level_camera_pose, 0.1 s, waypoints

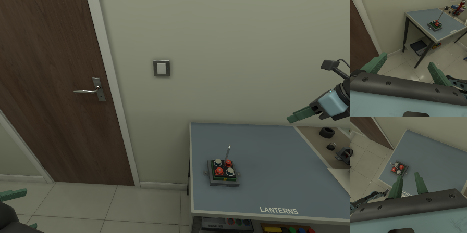R 366 285 399, -34 82 46, 80 0 59, 32. L -379 430 194, 58 53 61, 71 3 -71, 110. Base. Camera 629, 0 58 81, 100 0 0
R591571350466582546580500559032 L405608298558553561571503429110 B500500500

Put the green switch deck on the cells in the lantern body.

R592571350467583546581500559032 L405608299 B502494501
